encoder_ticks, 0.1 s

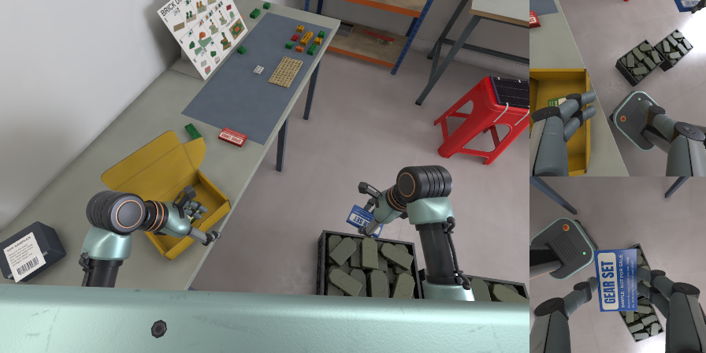R joints -8 15 116 22 -103 38, 381 -268 128, 6 11 -99, 87 -50 0, 51, tips 0 -35 146, 12 33 146, -12 33 146. L joints -23 11 134 36 -91 55, 335 151 185, 23 -47 -85, -76 -64 14, 61, tips 0 40 146, 12 -38 146, -12 -38 146. Torso joints 797. Base. Head 2 60. Camera 119 2 802, 50 2 -87, 3 -100 0
1958,2223,3367,2296,879,2482,51,0,-35,146,12,33,146,-12,33,146,1790,2168,3569,2455,1009,2672,61,0,40,146,12,-38,146,-12,-38,146,797,0,0,2048,2070,2730

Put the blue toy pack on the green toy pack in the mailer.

1958,2223,3367,2295,879,2482,36,0,-24,143,12,24,145,-12,23,144,1790,2170,3568,2457,1010,2674,61,0,40,146,12,-38,146,-12,-38,147,797,0,0,2050,2070,2730
